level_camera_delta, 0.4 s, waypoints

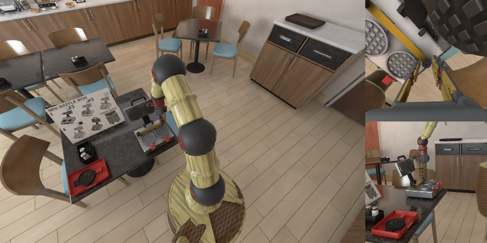R -157 867 635, -1 100 1, 14 0 99, 35. Camera 1732, 0 81 59, 100 0 0

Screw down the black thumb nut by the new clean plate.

R500500500501404499500
